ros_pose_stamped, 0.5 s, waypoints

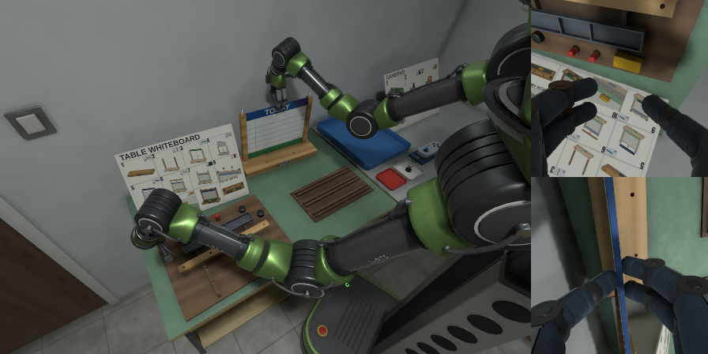R 715 -238 280, -8 2 -100, -88 46 8, 1, tips 0 -9 145, 12 9 147, -12 9 146. L 634 401 204, 26 -41 -87, 38 88 -29, 37, tips 0 28 145, 12 -27 146, -12 -27 146. Base. Camera 183 557 874, 40 -55 -73, -80 -60 1
right_pose: {position: {x: 0.7152, y: -0.2383, z: 0.2797}, orientation: {x: 0.520, y: -0.853, z: -0.031, w: 0.031}}
right_gripper: {position: 0.0011}
right_thumb: {thumb_x: 0.0000, thumb_y: -0.0090, thumb_z: 0.1453}
right_index: {index_x: 0.0115, index_y: 0.0091, index_z: 0.1469}
right_middle: {middle_x: -0.0115, middle_y: 0.0094, middle_z: 0.1460}
left_pose: {position: {x: 0.6343, y: 0.4012, z: 0.2043}, orientation: {x: 0.169, y: 0.953, z: -0.183, w: 0.171}}
left_gripper: {position: 0.0375}
left_thumb: {thumb_x: 0.0000, thumb_y: 0.0280, thumb_z: 0.1453}
left_index: {index_x: 0.0115, index_y: -0.0266, index_z: 0.1461}
left_middle: {middle_x: -0.0115, middle_y: -0.0266, middle_z: 0.1461}
base: {forward: 0.0000, left: 0.0000, turn_left: 0.000}

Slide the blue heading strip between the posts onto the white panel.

right_pose: {position: {x: 0.7149, y: -0.2387, z: 0.2778}, orientation: {x: 0.520, y: -0.853, z: -0.031, w: 0.031}}
right_gripper: {position: 0.0206}
right_thumb: {thumb_x: 0.0000, thumb_y: -0.0195, thumb_z: 0.1453}
right_index: {index_x: 0.0115, index_y: 0.0186, index_z: 0.1469}
right_middle: {middle_x: -0.0115, middle_y: 0.0179, middle_z: 0.1460}
left_pose: {position: {x: 0.6345, y: 0.4012, z: 0.2040}, orientation: {x: 0.169, y: 0.953, z: -0.183, w: 0.171}}
left_thumb: {thumb_x: 0.0000, thumb_y: 0.0283, thumb_z: 0.1453}
left_index: {index_x: 0.0115, index_y: -0.0269, index_z: 0.1462}
left_middle: {middle_x: -0.0115, middle_y: -0.0269, middle_z: 0.1462}
base: {forward: 0.0000, left: 0.0001, turn_left: 0.001}
